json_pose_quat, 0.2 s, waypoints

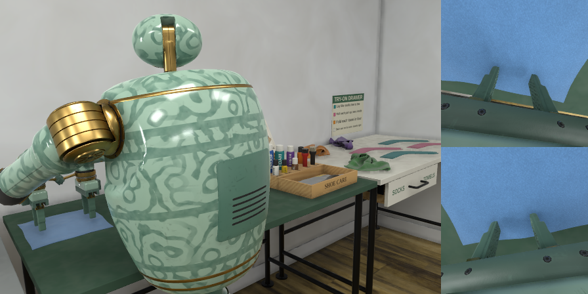R 568 -11 29, -2 1 -100, 99 -17 -2, 50. L 598 148 30, -1 0 -100, -99 16 1, 50. Base. Camera -577 575 466, 65 -74 -18, -75 -66 -3
{"right": {"position": [0.568, -0.011, 0.029], "rotation": [0.008, -0.765, -0.644, 0.004], "gripper": 0.050}, "left": {"position": [0.598, 0.148, 0.030], "rotation": [0.005, 0.646, -0.763, -0.005], "gripper": 0.050}, "base": [0.000, 0.000, 0.000]}

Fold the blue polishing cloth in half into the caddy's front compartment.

{"right": {"position": [0.576, -0.007, 0.021], "rotation": [0.006, -0.765, -0.644, 0.000], "gripper": 0.051}, "left": {"position": [0.606, 0.150, 0.024], "rotation": [0.002, 0.645, -0.765, -0.002], "gripper": 0.051}, "base": [0.000, 0.001, 0.000]}
